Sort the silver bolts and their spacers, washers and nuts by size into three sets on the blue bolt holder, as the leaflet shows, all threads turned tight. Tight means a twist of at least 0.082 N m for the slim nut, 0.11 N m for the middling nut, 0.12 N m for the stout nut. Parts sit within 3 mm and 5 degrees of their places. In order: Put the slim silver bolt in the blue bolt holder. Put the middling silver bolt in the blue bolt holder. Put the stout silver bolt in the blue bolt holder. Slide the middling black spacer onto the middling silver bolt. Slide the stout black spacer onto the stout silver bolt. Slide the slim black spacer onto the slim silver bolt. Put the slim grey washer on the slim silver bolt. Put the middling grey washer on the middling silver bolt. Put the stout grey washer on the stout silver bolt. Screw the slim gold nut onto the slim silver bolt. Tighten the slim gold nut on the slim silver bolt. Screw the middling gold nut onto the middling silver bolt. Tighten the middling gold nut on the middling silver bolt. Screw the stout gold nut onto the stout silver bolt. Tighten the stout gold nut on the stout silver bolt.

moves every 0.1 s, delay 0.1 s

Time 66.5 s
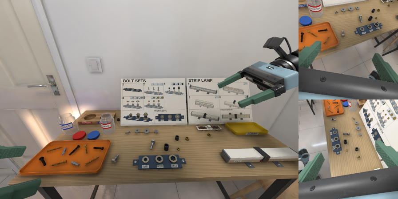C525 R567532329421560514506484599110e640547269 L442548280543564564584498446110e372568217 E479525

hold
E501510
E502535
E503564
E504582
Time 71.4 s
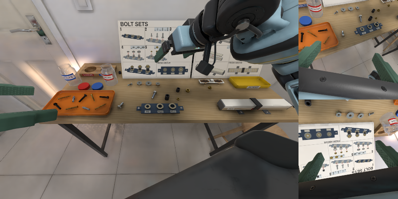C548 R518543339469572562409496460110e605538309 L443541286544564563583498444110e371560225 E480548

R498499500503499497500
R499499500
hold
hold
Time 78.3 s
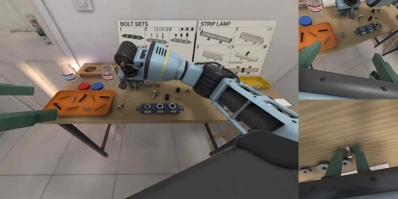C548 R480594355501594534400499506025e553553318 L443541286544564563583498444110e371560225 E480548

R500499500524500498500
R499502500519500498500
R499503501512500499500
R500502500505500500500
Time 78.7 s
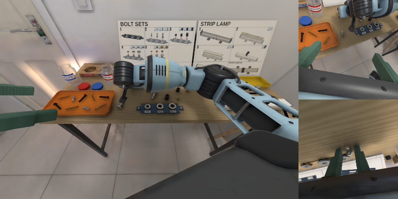C548 R479594355503578562400500506025e555554318 L443541286544564563583498444110e371560225 E480548

hold
hold
R500500500500500500481
hold
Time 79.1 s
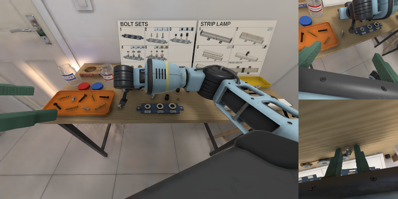C548 R479594355503577564400499506025e555554318 L443541286544564563583498444110e371560225 E480548

hold
hold
R501499500499501501500
R508493497499503505500
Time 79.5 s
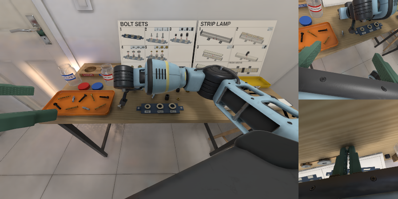C548 R479594355503577564400499506006e555554318 L443541286544564563583498444110e371560225 E480548

R516486494498505511500
R527486492494508521500
R534489493491512530500
R540486498489513531500
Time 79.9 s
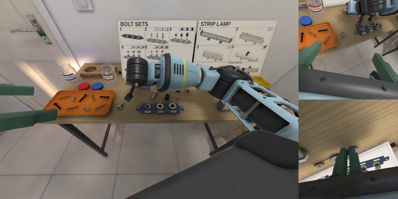C548 R488589352491580559404477517006e567555319 L443541286545564563583498444110e371560225 E480548

R542481503488513528500
R540475507488512525500
R537471508487511524500
R524478497483513526500
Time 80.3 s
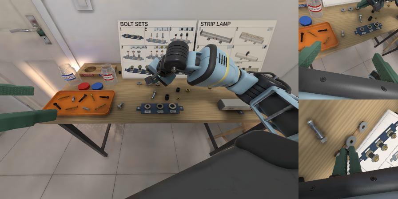C548 R505580354467581549426446541006e593558313 L443541286545564563583498444110e371560225 E480548

R509491484478514529500
R496503474475514528500
R489510469473514527500
R485514466472513525500
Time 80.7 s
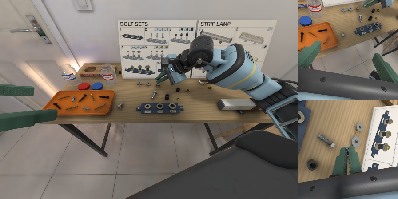C548 R508577346443576532463442573006e607562305 L443541286544564563583498444110e371560225 E480548

R483515464471512523500
R482515464470510520500
R481514464469509518500
R484511469472507515500
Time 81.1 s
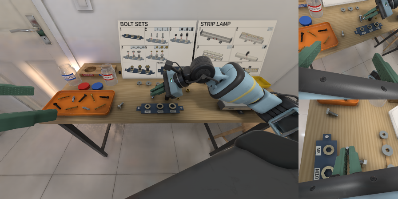C548 R501583331424564512494474596006e612571299 L443541286544564563583498444110e371560225 E480548

R489508475478504511500
R494504486488502506500
hold
hold
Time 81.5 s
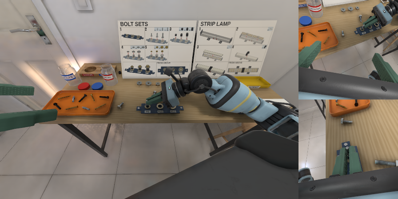C548 R497586322416554501502500600006e612577295 L443541286544564563583498444110e371560225 E480548

R500500500500500500500
hold
R500501500
R502504499500499500500
R503508499500498500500
R502508499500498499500
R500506500
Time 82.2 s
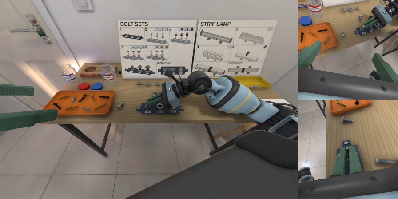C548 R497587321416554500500501600006e613577294 L443541286544564563583498444110e371560225 E480548

R500505500
R500505500
R500506500500500500500
R499507499
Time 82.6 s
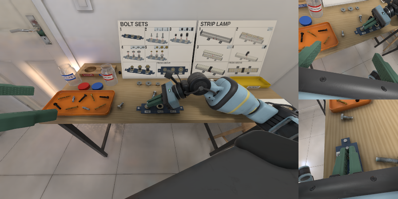C548 R498589322416554499499500600006e613578293 L443541286544564563583498444110e371560225 E480548

hold
hold
R500504500500500499522
hold
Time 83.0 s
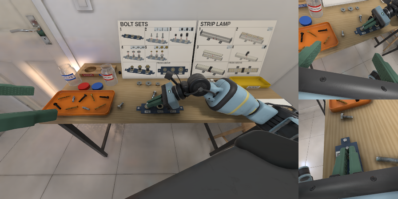C548 R497590322416554500500500600006e613578293 L443541286544564563583498444110e371560225 E480548

R499501500
hold
R500495499
R500484500
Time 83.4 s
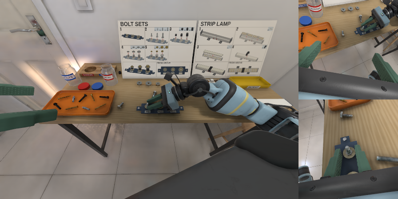C548 R497591321416554500500500600028e613578293 L443541286544564563583498444110e371560225 E480548

R499473500494501498500
R497465500482505495500
R494462501472509492500
R490465502468512489500
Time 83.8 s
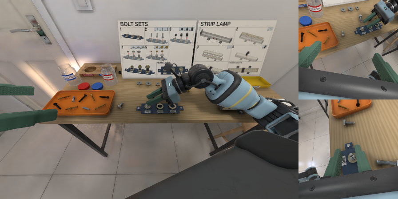C548 R497580321418557496503512599028e610575298 L443541286544564563583498444110e371560225 E480548

R485470502466513487500e465478529
R481475502466514485500
R479480503467515484500
R476486504468516482500
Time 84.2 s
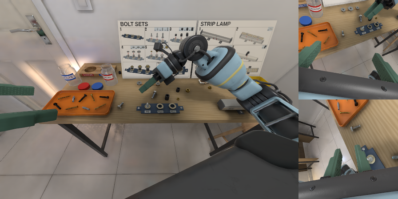C548 R491567322428566479527555579028e595566310 L443541286544564563583498444110e371560225 E480548

R474493505470517480500
R473500504471517479500
R473508504472518478500
R475514504474518476500
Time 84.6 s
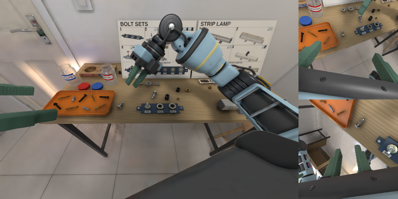C548 R480563324442572462561569538028e576558317 L443541286544564563583498444110e371560225 E480548

R478519503476518474500
R481523503478518474500
R484528502479518473500
R488532502481518472500
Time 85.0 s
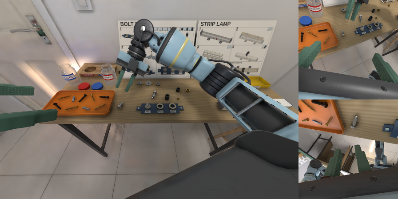C548 R470571325458575448589545494028e558553319 L443541286544564563583498444110e371560225 E480548

R491531502485516474500
R494527501490512480500
R497519500494507488500
R499509500498503495500
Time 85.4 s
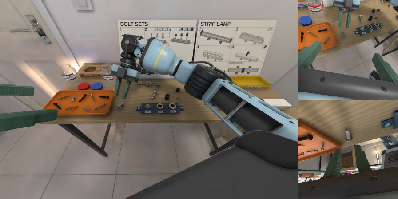C548 R466584326474574438594505466028e544553316 L443541286544564563583498444110e371560225 E480548

R500502500500501499500
hold
hold
R500506498500499500500
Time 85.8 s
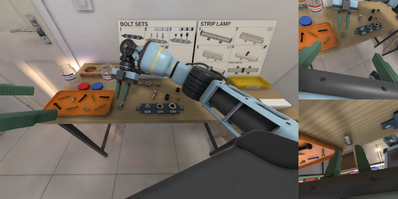C548 R466586326475574437593500464028e542553316 L443541286544564563583498444110e371560225 E480548

R499512495500498499500
R499514494
R499513496
R500511498
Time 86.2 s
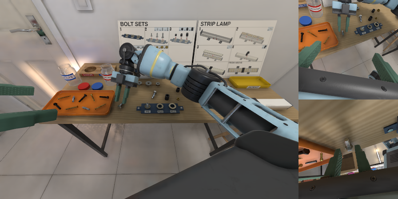C548 R465590324477574437594500465028e542555315 L443541286544564563583498444110e371560225 E480548

R499508498
hold
hold
R500501500
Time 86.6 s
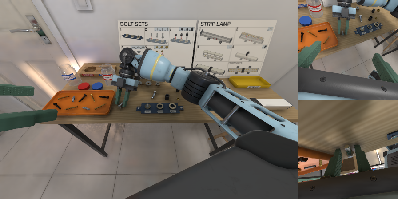C548 R465594323477574437594500465028e542557315 L443541286544564563583498444110e371560225 E480548

hold
R500501500500500500480
hold
hold
hold
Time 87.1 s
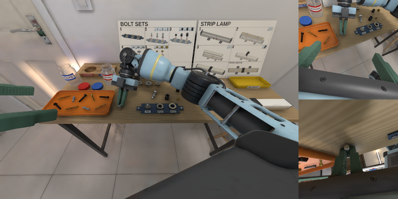C548 R465594323477574437594500465009e542557315 L443541286544564563583498444110e371560225 E480548

R501499500500499501497
R502490500502497504500
R503478499505494510500
R509469499511489519500
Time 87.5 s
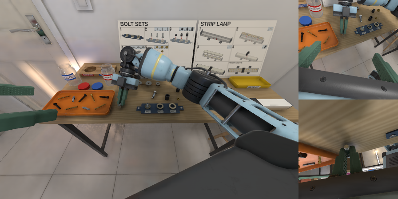C548 R466591323476574438595505468008e543557315 L443541286544564562583498444110e371560225 E480548

R516466500516484526500
R523470500519481529500
R526477499521481529500
R528483499524481529500
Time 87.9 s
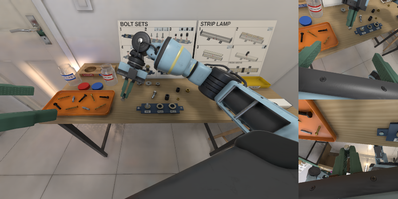C548 R473578323460576449589546498008e560556318 L443541286544564563583498444110e371560225 E480548

R529487499525480527500
R530492498527480525500
R530496498529481524500
R531499499531481522500
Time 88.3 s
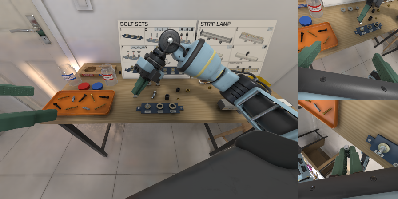C548 R486573323442573465559568544008e582562315 L443541286545564563583498444110e371560225 E480548

R532502499532482520500
R531506498533483518500
R531510498534483516500
R531516499535484514500
